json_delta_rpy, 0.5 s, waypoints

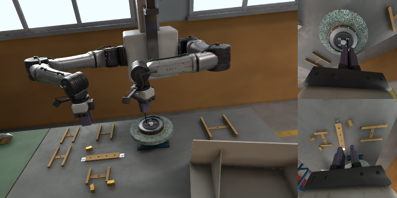R 450 -350 180, 0 0 -100, -100 0 0, 19. L 432 -101 187, -1 1 -100, -82 -57 0, 5. Base. Camera 1127 -141 627, -87 8 -49, 14 99 -9

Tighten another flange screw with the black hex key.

{"right": {"position": {"x": -0.1, "y": 0.1, "z": -0.1}}, "left": {"position": {"x": 3.6, "y": 3.0, "z": 6.4}, "rotation": {"roll": 0.0, "pitch": 0.0, "yaw": 44.0}, "grip": 0.00}, "base": {"forward": 0.0, "left": 0.1, "turn_left": 0.0}}
